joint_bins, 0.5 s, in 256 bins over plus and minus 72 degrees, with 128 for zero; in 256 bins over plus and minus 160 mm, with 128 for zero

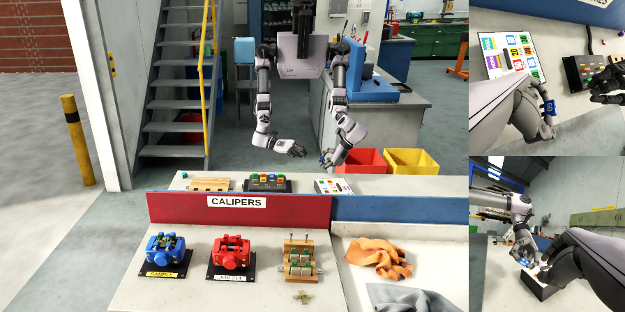R joints 27 -2 72 75 -70 -47, 594 -18 153, -1 76 -65, 63 51 59, 20, tips 15 29 125, 22 64 125, 5 64 125, -11 40 66, -27 38 59. L joints 40 -5 57 31 -93 30, 581 80 114, -53 -66 -52, -74 8 66, 14, tips 14 -26 108, 22 -64 110, 5 -45 63, -12 -43 56, -28 -40 51. Torso joints 604. Base. Camera 2072 -179 884, -89 -10 -45, -10 99 -3

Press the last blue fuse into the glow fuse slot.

132 122 113 129 131 116 53 128 128 128 128 128 128 128 128 128 128 128 128 128 128 128 140 125 101 135 137 119 2 128 131 129 129 125 129 128 128 128 128 128 128 128 128 128 128 128 128 128
